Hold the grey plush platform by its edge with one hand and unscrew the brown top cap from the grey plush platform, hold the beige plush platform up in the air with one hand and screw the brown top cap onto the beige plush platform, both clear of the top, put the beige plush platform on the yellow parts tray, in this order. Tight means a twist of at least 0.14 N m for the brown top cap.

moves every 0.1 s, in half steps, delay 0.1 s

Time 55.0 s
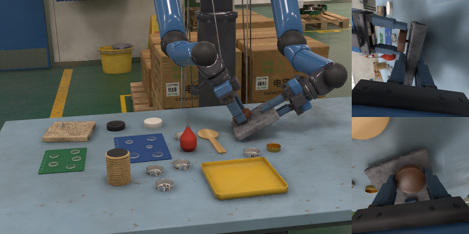C519 R545629620550587500503498600059e494586697 L560626615413550500550587500023e597588693

R500498500445408501500
R500498500445406501500
R500498500445406501500
R500498500446406500500
R500498500444406499500
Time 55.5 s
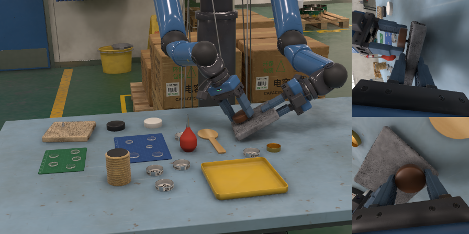C519 R545629620550587500427542554059e494586697 L560626615413550501550587500023e597588693

R500498500444406499500
R498498501457428499500
R498498501479468499500
hold
R500498500500500500500
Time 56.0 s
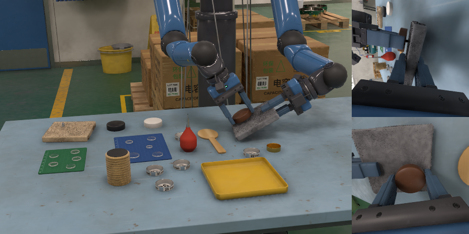C519 R545629620550587499414549487059e494586697 L560626615413550501550587500023e597588693

hold
hold
R498498501500500500510
hold
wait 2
R501500502
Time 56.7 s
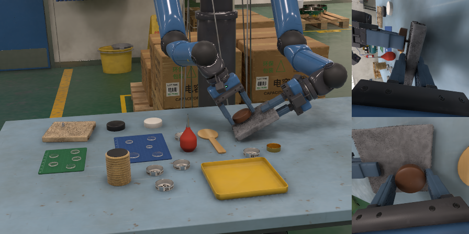C519 R545629620550587499414549487069e494586697 L560626615413550501550587500023e597588693

hold
R501500502513522498500
R500498500535560498500
R500498500549586500500
R500500500554592500500
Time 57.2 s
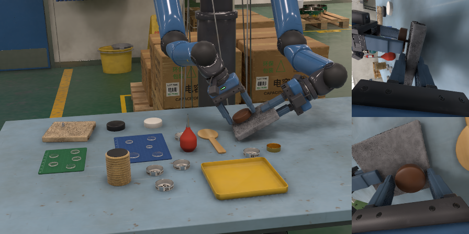C519 R545629620550586499416549522069e494586697 L560626615413550501550587500023e597588693

R501500502555594499500
R500498500554594500500
R500498500554594500500
R501500502555594499500
R499500503555594499500
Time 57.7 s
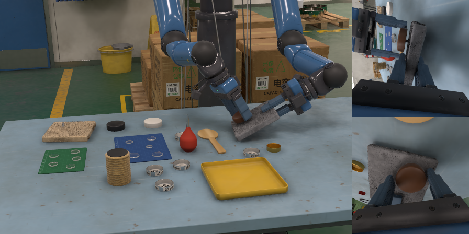C519 R545629620550587499474516595069e494586697 L560626615413550501550587500023e597588693

R498498501554594500500
R500500500554594500500
R501500502555594497500
R501498502555594497500
R500498500554594500500
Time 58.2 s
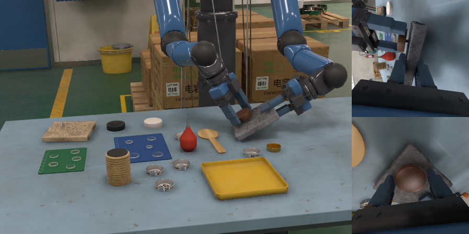C519 R545629620551586499559466574069e494586697 L560626615413550501550587500023e597588693

R500500500554594500500
R500500500555594499500
R500500500555594499500
R500498500555594499500
R501498502553592498500
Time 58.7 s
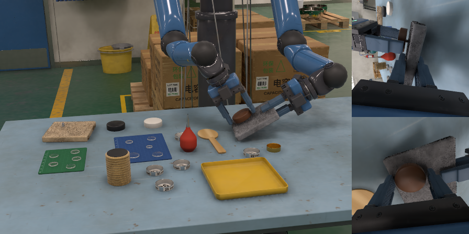C519 R545629620550587499584451478069e494586697 L560626615413550501550587500023e597588693

R498498501553594498500
R498500501555594499500
R501500502555594499500
R501500502554594500500
R500500500554594500500
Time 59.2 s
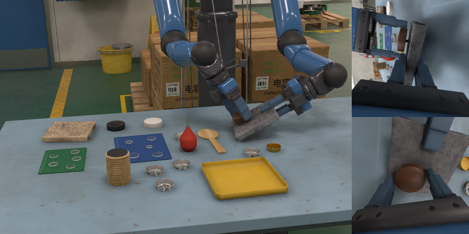C519 R545629620550586499526484405069e494586697 L560626615413550501550587500023e597588693

R500498500555594499500
R500498500555594497500
R500498500554594500500
R501500502554594500500
R501500502542572499500
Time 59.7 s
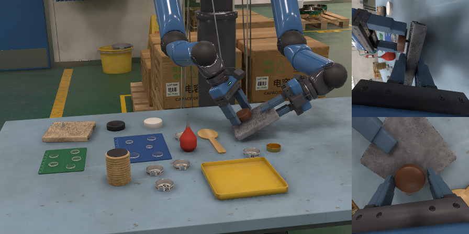C519 R545629620550587499441533426069e494586697 L560626615413550501550587500023e597588693

R498500501520534499500
hold
hold
R501498502500498500460
R501498502500498500460
R500500500500500500460
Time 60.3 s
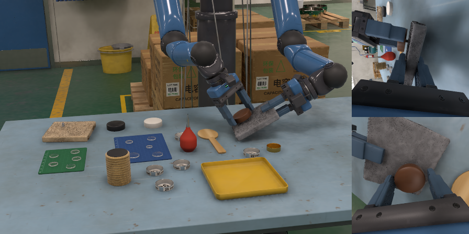C519 R545629620550586500426543447069e494586697 L560626615413550501550587500023e597588693

R500500500500500500460
R500500500500500500490
R500500500500500500490
R500500500487478500490
R500500500464440500500
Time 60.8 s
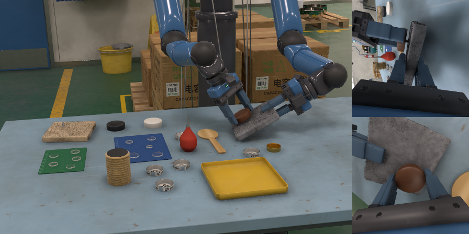C519 R545629620551586500428542445059e494586697 L560626615413550501550587500023e597588693

R500500500449416501500
R500500500445408501500
R500500500445406501500
R500500500445406501500
R500500500445406501500
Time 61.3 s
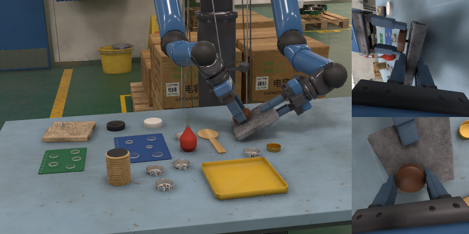C519 R545629620550586500488507401059e494586697 L560626615413550501550587500023e597588693

R500500500445408501500
R500500500445408501500
R499500498445406501500
R499500498444406499500
R499500498444408499500
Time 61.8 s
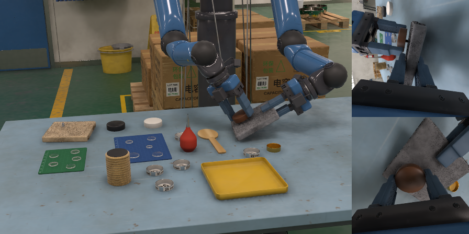C519 R545629621550587500573458447059e494586697 L560626615413550501550587500023e597588693

R500500500444408499500
R500500500444408499500
R500500500444406499500
R500500500445406501500
R500500500446406500500
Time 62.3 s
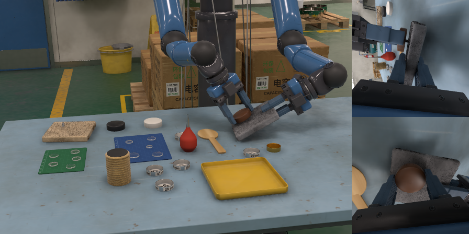C519 R545629620550587500577456547059e494586697 L560626615413550501550587500023e597588693

R500500500446406500500
R500498500445406501500
R500498500445406501500
R500498500445406501500
R500498500445406501500
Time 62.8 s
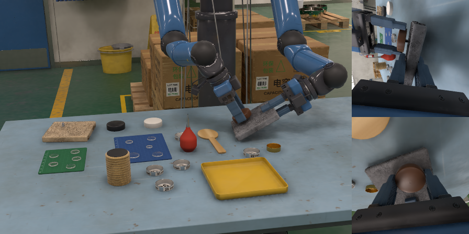C519 R545629620550586500503498600059e494586697 L560626615413550501550587500023e597588693

R500500500445406501500
R500500500445406501500
R500500500446408500500
R500500500445408501500
R500500500445406501500
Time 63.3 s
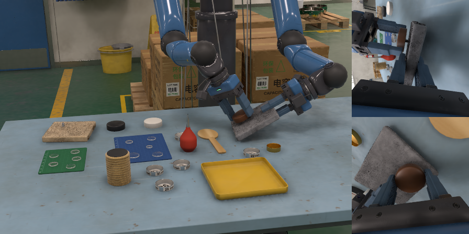C519 R545629620550586500427542554059e494586697 L560626615413550500550587500023e597588693

R500500500445406501500
R500500500457428499500
R500500500479466499500
hold
hold
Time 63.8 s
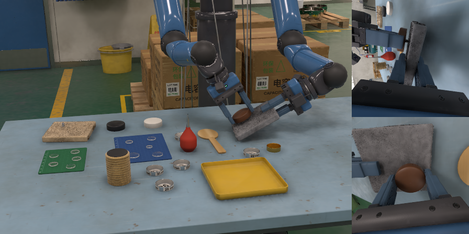C519 R545629620550586500414550486059e494586697 L560626615413550501550587500023e597588693

R500500500500502500510
hold
hold
hold
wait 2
R501498502503506501500
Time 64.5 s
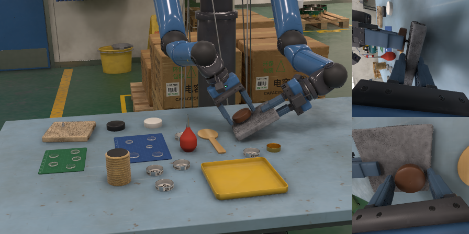C519 R545629620550586500414550487069e494586697 L560626615413550501550587500023e597588693

R501498502522540500500
R500498500544576498500
R498500501553590498500
R498500501554594500500
R500500500555594499500
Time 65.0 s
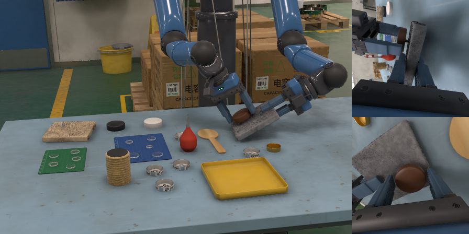C519 R545629620551586499418548531069e494586697 L560626615413550501550587500023e597588693

R501498502555594499500
R500498500555594499500
R500500500554594500500
R500500500554594500500
R501498502555594499500
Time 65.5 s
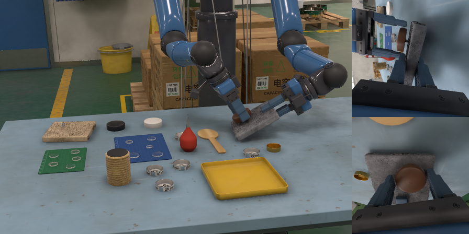C519 R545629620550586499492506600069e494586697 L560626615413550501550587500023e597588693

R501498502555594499500
R500500500555594499500
R498500501554592500500
R498498501554592500500
R501498502555594499500
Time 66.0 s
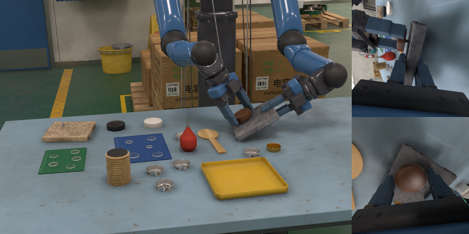C519 R545629620550587499570460558069e494586697 L560626615413550501550587500023e597588693

R501500502555594499500
R500500500554594500500
R500498500554594500500
R500498500553594498500
R500498500553594498500
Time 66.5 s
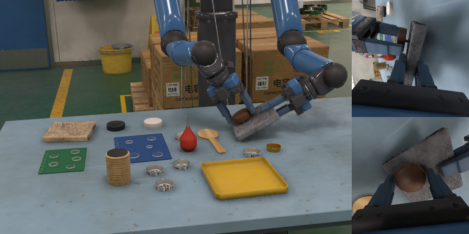C519 R545629620550587500579454459069e494586697 L560626615413550501550587500023e597588693

R499500503555594499500
R501500502555594499500
R500500500554594500500
R500498500554594500500
R500498500554594500500
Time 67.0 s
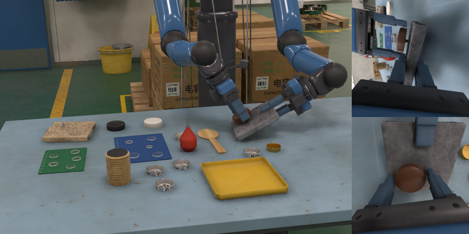C519 R545629620550587499509494401069e494586697 L560626615413550501550587500023e597588693

R500500500554594500500
R499500503555594499500
R499498503551588499500
R500498500530554498500
R500500500509518500500
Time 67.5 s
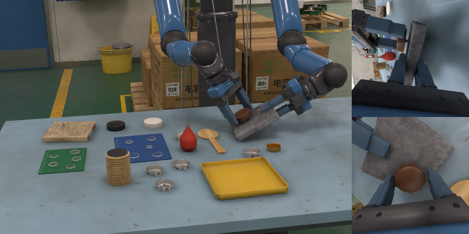C519 R545629620550587500431540440069e494586697 L560626615413550501550587500023e597588693

hold
R501498502500500500460
R501498502500500500460
R500500500500500500460
hold
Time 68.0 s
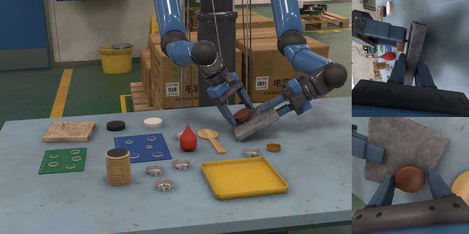C519 R545629620550587499426542448063e494586697 L560626615413550501550587500023e597588693

R500500500500500500460
R500500500500500500490
R500500500496494500490
R500498500476460501490
R500498500455424500500
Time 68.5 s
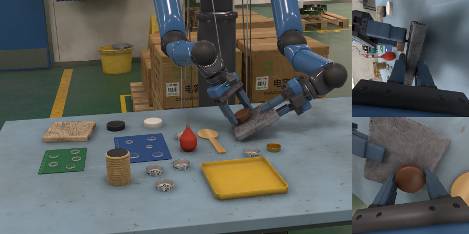C519 R545629620550587499430540442059e494586697 L560626615413550501550587500023e597588693

R500500500446408500500
R500500500445406501500
R500500500445406501500
R500500500445406501500
R500500500445406501500
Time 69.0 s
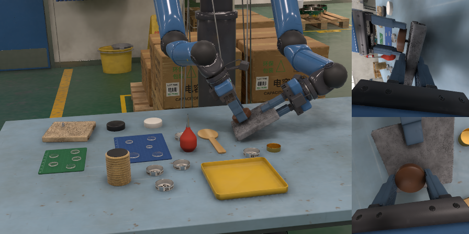C519 R545629620550586499506496400059e494586697 L560626615413550500550587500023e597588693

R500500500445408501500
R500500500445408501500
R500500500445406501500
R500500500445406501500
R500500500445406501500
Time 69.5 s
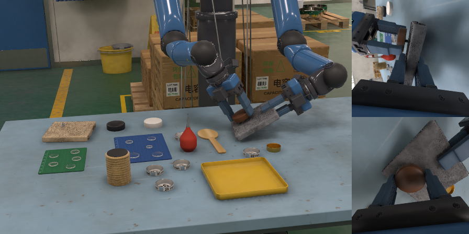C519 R545629620550586500578455456059e494586697 L560626615413550500550587500023e597588693

R500500500445406501500
R500498500445408501500
R500498500445406501500
R500498500445406501500
R500498500445406501500
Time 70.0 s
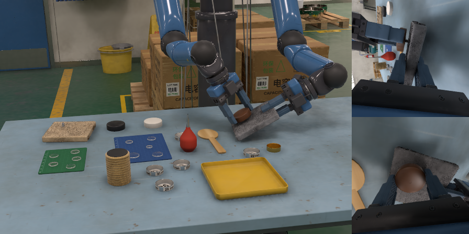C519 R545629620550587500577456547059e494586697 L560626615413550500550587500023e597588693

R500498500445406501500
R500498500445406501500
R500498500445406501500
R500498500445408501500
R500498500445408501500
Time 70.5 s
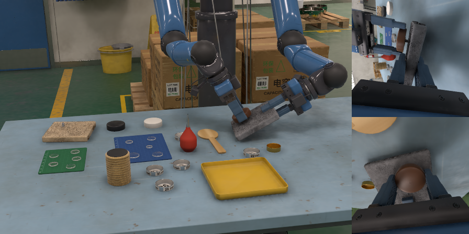C519 R545629620550587500503498600059e494586697 L560626615413550500550587500023e597588693

R500498500445406501500
R500498500445406501500
R500498500445406501500
R500498500444406499500
R500498500444406499500
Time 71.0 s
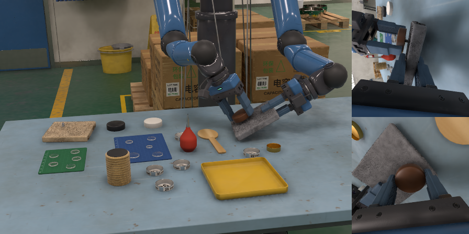C519 R545629620550587500422545544059e494586697 L560626615413550500550587500023e597588693

R500498500448414499500
R500498500469448500500
R500500500488482499500
hold
hold
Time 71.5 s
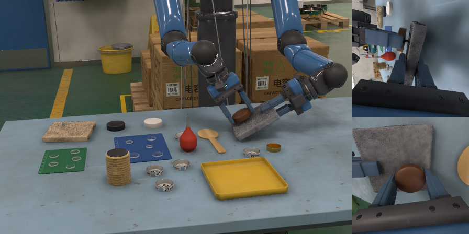C519 R545629620550587499414549486059e494586697 L560626615413550500550587500023e597588693

R498498501500502500510
hold
hold
hold
R501500502504506500500
R501500502524540499500
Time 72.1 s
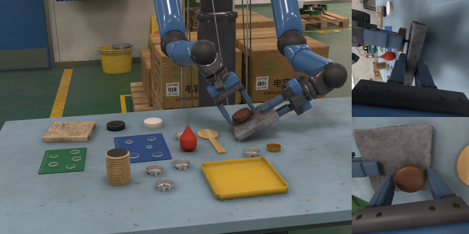C519 R544628620550587499414549488069e494586697 L560626615413550501550587500023e597588693

R500500500544576498500
R500500500553590498500
R500500500554594500500
R500498500554594500500
R501498502555594499500
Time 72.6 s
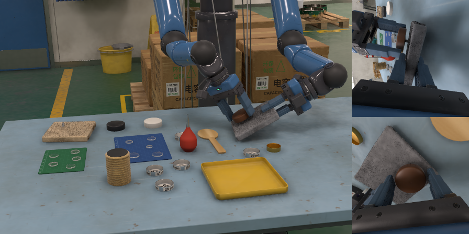C519 R544629620550587499436537567069e494586697 L560626615413550501550587500023e597588693

R499500503555594499500
R500500500554594500500
R500498500554594500500
R500498500555594499500
R501500502555594499500
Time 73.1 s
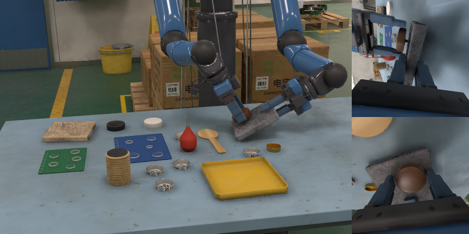C519 R544629620550587499519490598069e494586697 L560626615413550501550587500023e597588693

R501500502554594500500
R500498500554594500500
R500498500555594497500
R498500501553594498500
R498500501554594500500
